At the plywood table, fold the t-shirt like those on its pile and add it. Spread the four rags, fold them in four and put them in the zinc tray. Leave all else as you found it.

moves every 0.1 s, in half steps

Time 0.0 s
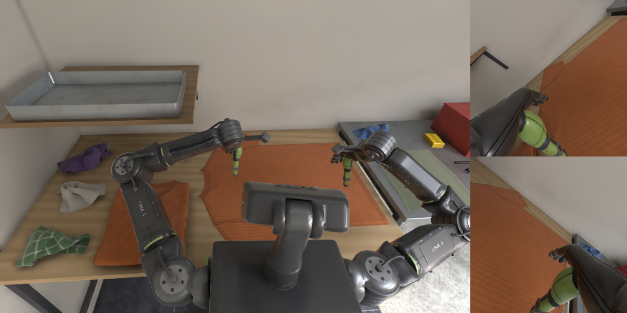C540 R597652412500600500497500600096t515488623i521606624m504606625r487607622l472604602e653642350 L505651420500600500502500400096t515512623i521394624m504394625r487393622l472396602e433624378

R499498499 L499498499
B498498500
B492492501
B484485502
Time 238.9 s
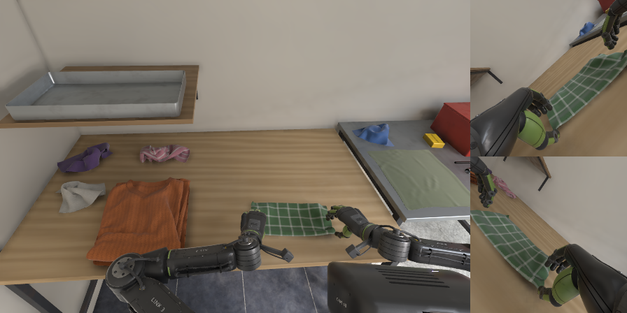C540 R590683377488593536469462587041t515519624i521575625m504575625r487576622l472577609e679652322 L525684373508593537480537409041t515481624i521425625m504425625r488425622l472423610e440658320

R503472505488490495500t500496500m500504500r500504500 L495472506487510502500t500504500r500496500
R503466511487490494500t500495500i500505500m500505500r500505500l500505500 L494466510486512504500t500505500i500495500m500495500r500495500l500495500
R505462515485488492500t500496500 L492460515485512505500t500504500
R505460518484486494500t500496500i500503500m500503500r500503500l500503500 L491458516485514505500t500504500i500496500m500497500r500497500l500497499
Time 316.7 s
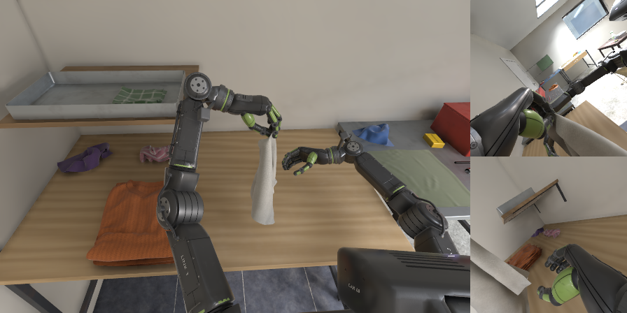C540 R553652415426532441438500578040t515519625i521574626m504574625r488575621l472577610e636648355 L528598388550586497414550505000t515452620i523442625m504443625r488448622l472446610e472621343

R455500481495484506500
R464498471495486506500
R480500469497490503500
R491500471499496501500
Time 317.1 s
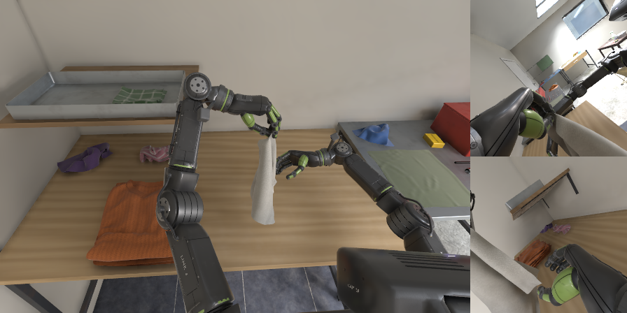C540 R546652410431528434431500572040t515519625i521574626m504574625r488575621l472577610e629650357 L527598388550586497414550505000t515452620i523442625m504443625r488448622l472446610e472621343

R499498483
R501498493
hold
hold
hold
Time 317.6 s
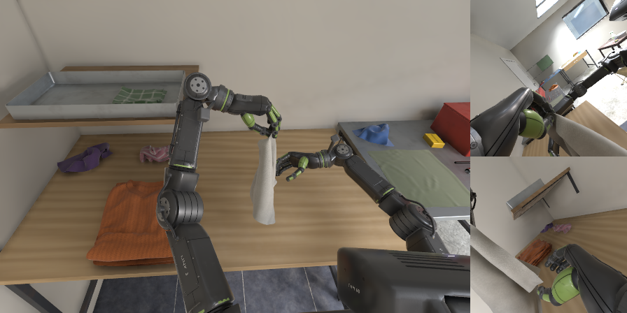C540 R546652408430528434431500573040t515519625i521574626m504574625r488575621l472577610e631651356 L527598388550586497414550505000t515452620i523442625m504443625r488448622l472446610e472621343

hold
R504496496
hold
hold
hold
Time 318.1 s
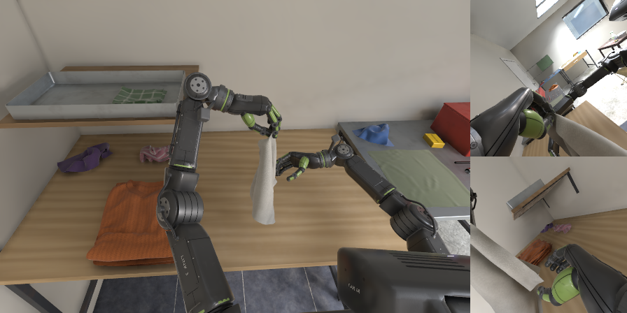C540 R547652408430528434431500573040t515519625i521574626m504574625r488575621l472577610e632651356 L528598388550586497414550505000t515452620i523442625m504443625r488448622l472446610e472621343

hold
hold
hold
R495498493
R491500486t500501500i500499500r500499500l500499500
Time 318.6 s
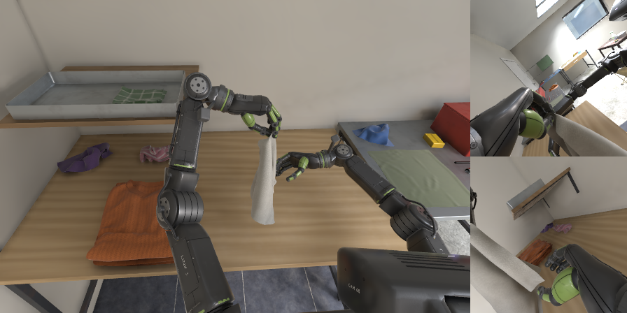C540 R546652408430528434431500573040t515519625i521574626m504574625r488575621l472577610e632651356 L528598388550586497414550505000t515452620i523442625m504443625r488448622l472446610e472621343

R483502480
R479502476t500503500r500499500l500498500
R477502474t500501500i500499500m500499500
R479502476t500502500r500499500
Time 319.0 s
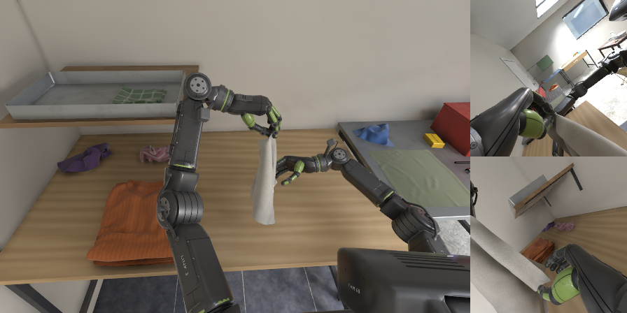C540 R541653403430528434431500573037t515521625i521573625m504573625r488574621l472575610e633653355 L527598388550586497414550505000t515452620i523442625m504443625r488448622l472446610e472621343

R483500480t500500499m500499500
R486500485m500499500
R492498491t500499500
hold
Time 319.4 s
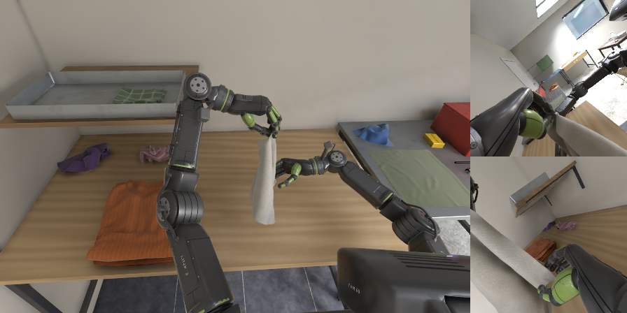C540 R539653401430528434431500573037t515521624i521572625m504572625r488573621l472575610e634654355 L527598388550586497414550505000t515452620i523442625m504443625r488448622l472446610e472621343

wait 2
Rt500503500i500498500m500499500r500497500l500497500
Rt500510498i500495499m500497499
Rt500504500i500498500m500499500
Rt500509498i500495499m500497499
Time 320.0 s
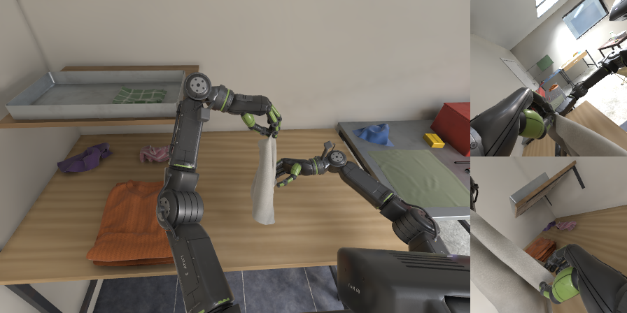C540 R539653401430528434431500573028t515527624i521569625m504570625r488570621l472572610e634654355 L527598388550586497414550505000t515452620i523442625m504443625r488448622l472446610e472621343

Rt500498500i500501500m500501500r500497500l500497500
Rt500506499i500496500m500498500
Rt500498502i500499501m500497501
Rt500504500i500498500m500499500
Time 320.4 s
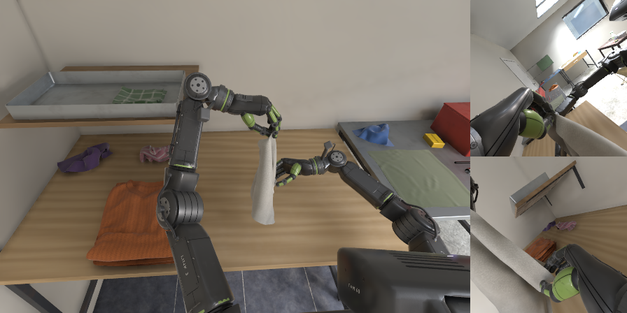C540 R539653401430528434431500573023t515530624i521566625m504568625r488567621l472570610e634654355 L527598388550586497414550505000t515452620i523442625m504443625r488448622l472446610e472621343

Rt500497501m500498500
hold
Rt499500500m499500500r500497500l500496500
Rt500509498i500496499m500499499
Rt500502499i500499500m500499500
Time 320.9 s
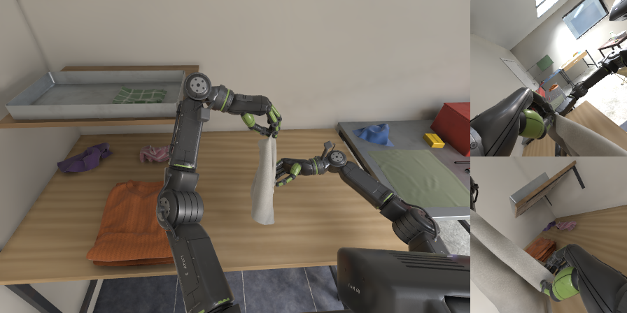C540 R539653401430528434431500573017t515534623i521564624m504567624r488565621l472566610e634654355 L527598388550586497414550505000t515452620i523442625m504443625r488448622l472446610e472621343

Rt501508498i500497500m500497500r500499500
Rt500496501i500500501m500497501
Rt500502500i500499500m501500500
Rt500495501i500501500m500501500r500499500l500499500
Rt500497501m500499500l500500499
Rt500499500i500499500m500499500r500495500l500496500
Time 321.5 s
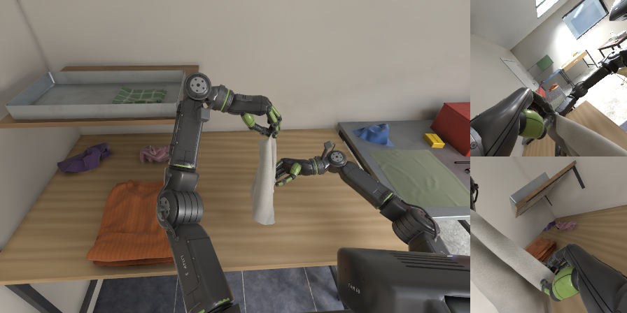C540 R539653401430528434431500573018t515532624i521564625m504565625r488563621l472565609e634654355 L527598388550586497414550505000t515452620i523442625m504443625r488448622l472446610e472621343

Rt501510498i500495499m500497499r500497500l500498500
Rt500503500i500499500m500499500
Rt501510497i500496499m500497499
Rt500498500i500501500m500501500r500498500l500497500
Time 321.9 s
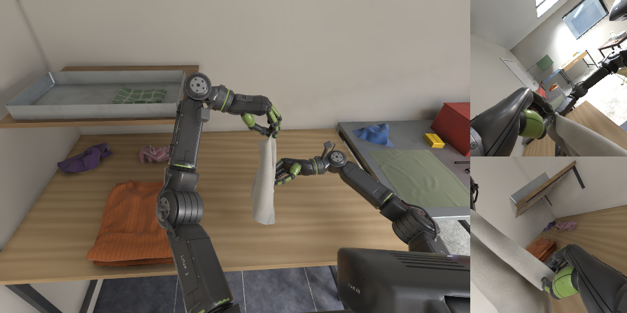C540 R539653401430528434431500573009t516538623i521561625m504562625r488560621l472563609e634654355 L527598388550586497414550505000t515452620i523442625m504443625r488448622l472446610e472621343

Rt500506498i500496499m500498499
Rt499495502i500502501m500501501
Rt500502500i500499500m500499500
Rt501508498i500496499m500497500r500499500
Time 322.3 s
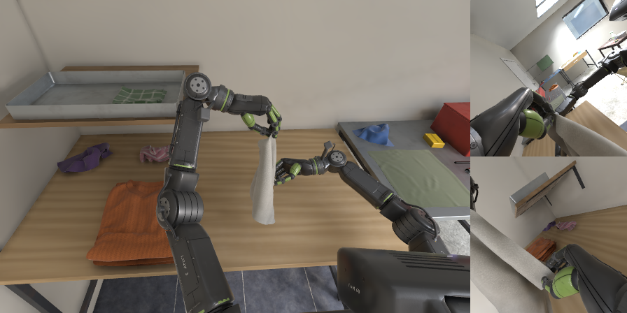C540 R539653401430528434431500573008t515538623i521560625m504562625r488558621l472560609e634654355 L527598388550586497414550505000t515452620i523442625m504443625r488448622l472446610e472621343

Rt501510496i499494498m500496499l500499500
Rt502516493i499491497m500495498r500498500
Rt502516492i499490496m500495498l501498500
Rt502517492i500488496
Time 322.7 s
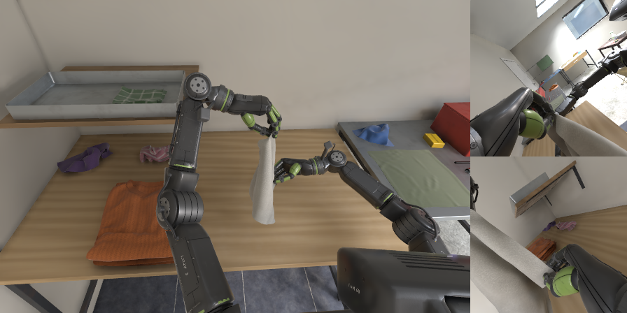C540 R539653401430528434431500573000t516546620i520557624m504557623r488557621l472559609e634654355 L527598388550586497414550505000t515452620i523442625m504443625r488448622l472446610e472621343

Rt503517492m500496499
Rt503518491i499487495r500499500l500499500
Ri499486494m500495498r500498500l500499500
Rt502518491i499485494l500498500
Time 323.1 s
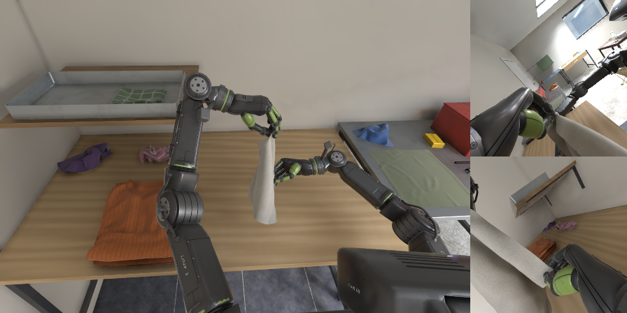C540 R539653401430528434431500573000t516547620i521558624m504556623r488555621l473557609e634654355 L527598388550586497414550505000t515452620i523442625m504443625r488448622l472446610e472621343

hold
Rr500499500
Rm501496499
hold
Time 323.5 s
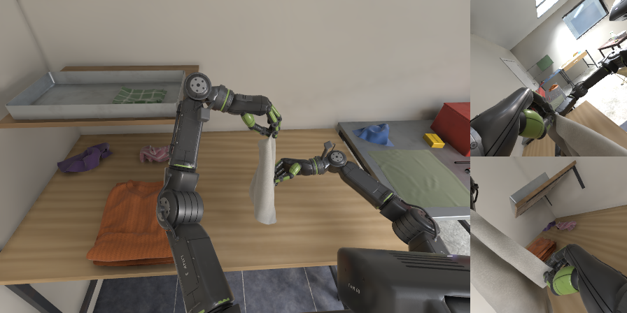C540 R539653401430528434431500573000t516548620i522558625m504555623r488554621l473556609e634654355 L527598388550586497414550505000t515452620i523442625m504443625r488448622l472446610e472621343

hold
Rt502518491i498484494r500499500
hold
Rm500496498l500499500
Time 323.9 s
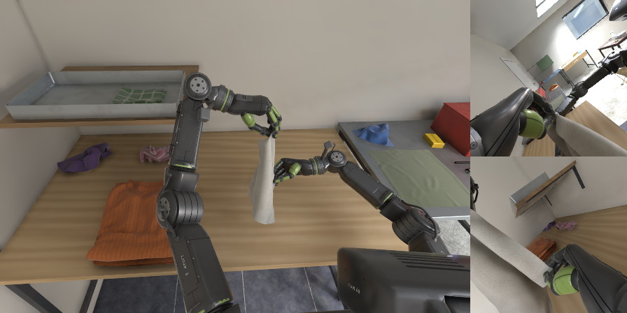C540 R539653401430528434431500573000t516548621i521558625m504555624r488553621l473556609e634654355 L527598388550586497414550505000t515452620i523442625m504443625r488448622l472446610e472621343

Rt503519490m500495498
Ri499483494
hold
Rr500499500l500499500
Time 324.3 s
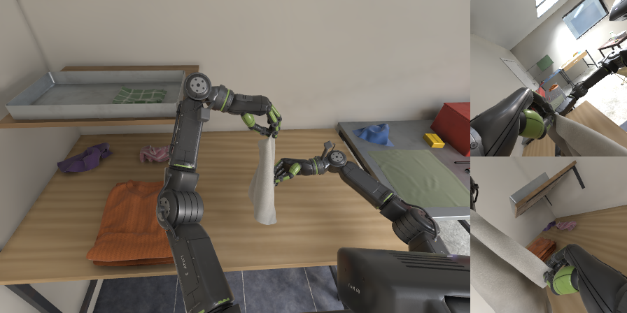C540 R539653401430528434431500573000t516548621i522558625m504554624r488553621l473555609e634654355 L527598388550586497414550505000t515452620i523442625m504443625r488448622l472446610e472621343

Ri498483493
Rt503520490
hold
Rt503520490m501495498
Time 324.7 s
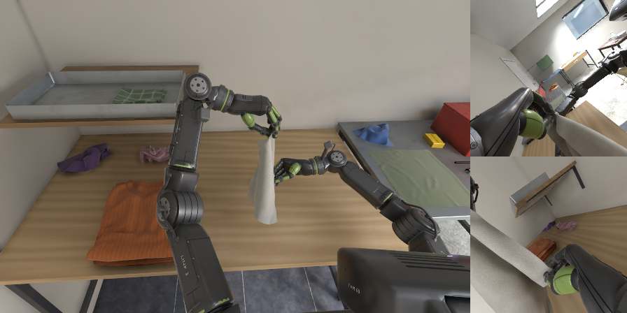C540 R539653401430528434431500573000t516548621i521558626m504554624r488552621l473554609e634654355 L527598388550586497414550505000t515452620i523442625m504443625r488448622l472446610e472621343

Ri499482493r500499500
Rl500499500
hold
Rt503520489m500494497
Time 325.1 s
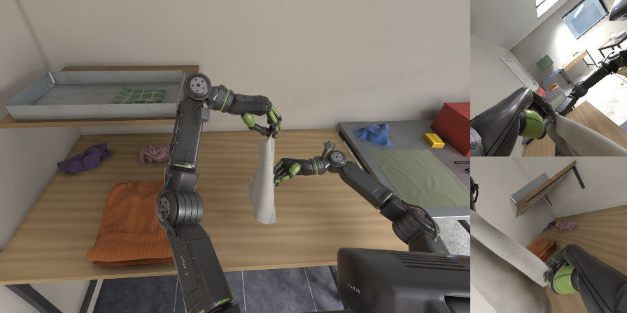C540 R539653401430528434431500573000t516548621i521558626m504554624r488551621l473553609e634654355 L527598388550586497414550505000t515452620i523442625m504443625r488448622l472446610e472621343

hold
hold
hold
R511498491503502497500 L500500494
R523496483505506494500 L498502487500498500500
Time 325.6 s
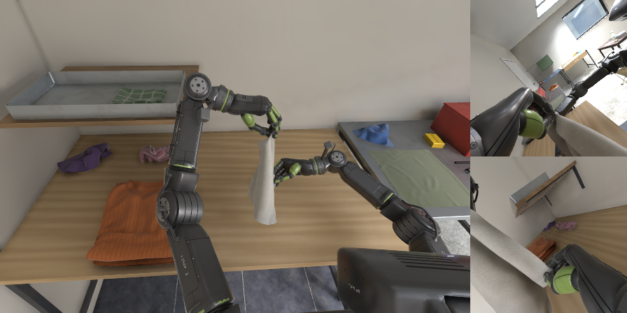C540 R539653400430529434432500573000t515548621i521558626m504554624r488551621l473553609e635654354 L527598388550586497414550505000t515452620i523442625m504443625r488448622l472446610e472621343

R538492475509512490500 L498506482500494500500
R546486466513516485500 L497510479500492500500
R552484463515516484500 L496512478500490500500
R552482463515514484500 L497512476500490500500
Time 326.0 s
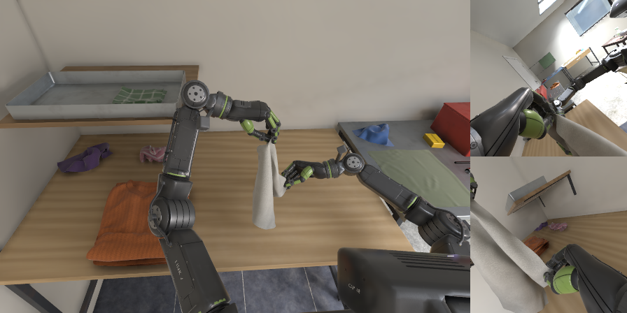C540 R548652394427541445440500580000t515548621i520558626m504554624r488551621l473553609e651650349 L527600384550587500413550500000t515452620i523442625m504443625r488448622l472446610e466626341

R552480466513514482500 L499514477500490500500
R550478467512516481500 L500516476500490500500
R550476467510514482500 L500516476500490500500
R550476467510512482500 L503514476500490500500
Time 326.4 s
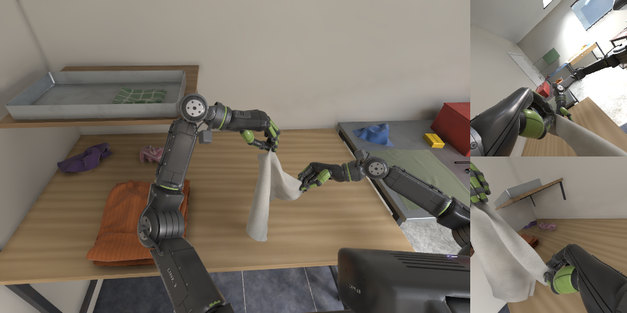C540 R559648388428555458449500586000t515548621i520558626m504554624r488551621l473553609e664641341 L526604380550587504414550493000t515452620i523442625m504443625r488448622l472446610e459632338

R551474470510512482500e542456462 L504514474499490499500
R549470472509512481500 L504516474500490500500
R547466472509512481500 L506518476500488500500
R544464472509512481500 L506516476500488500500
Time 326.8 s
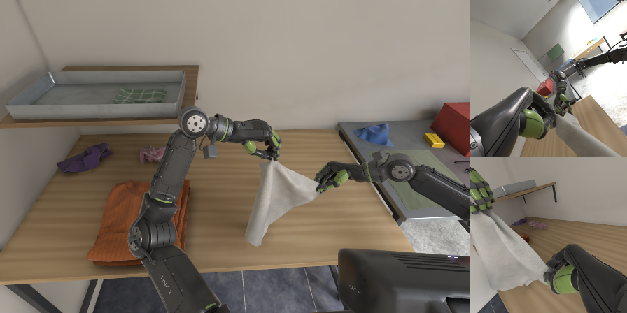C540 R570643382433567469458500591000t515548621i520558626m504554624r488551621l473553609e673633332 L527608375549587508415550486000t515452620i523442625m504443625r488448622l472446610e454637334

R544460472509512481500 L506516476500488500500
R539458471509512481500 L506516476500488500500
R535454472509512478500 L507516474500488500500
R531452471509512478500 L506516476500486500500e474506475
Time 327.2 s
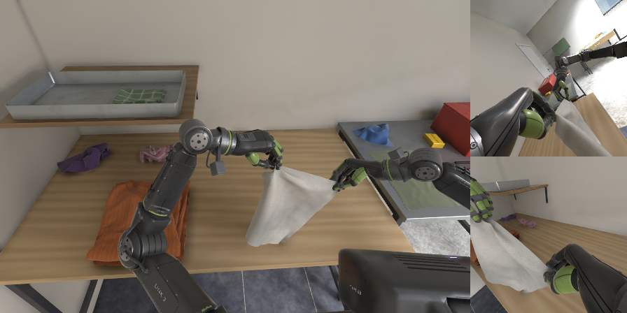C540 R579635377441578480467500594000t515548621i520558626m504553624r488551621l473553609e677626326 L529612370548587513416550478000t515452620i523442625m504443625r488448622l472446610e449640329

R528448471509512478500 L504516477499486501500
R525446474507512480500 L504514477499488501500
R521444476509510481500 L506512478500490503500
R518446476509510481500e490456494 L506512481500488503500
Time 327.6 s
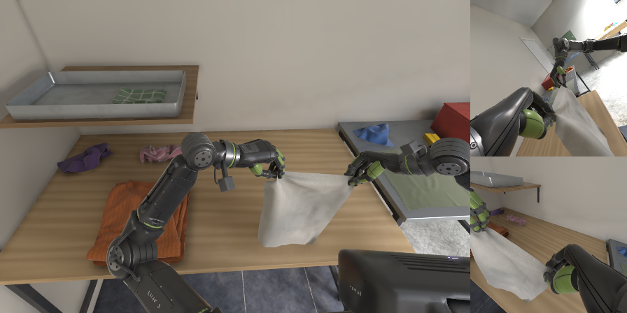C540 R585624372452587490475498597000t516548621i520558626m504553624r488551621l473553609e677619324 L530616366546587517418549470000t515452620i523442625m504443625r488448622l472446610e445640325

R513454479506508484500 L503508484499490501500
R506466484503506487500 L501504487499494501500
R504482493m501495498 L501502493
R503492497
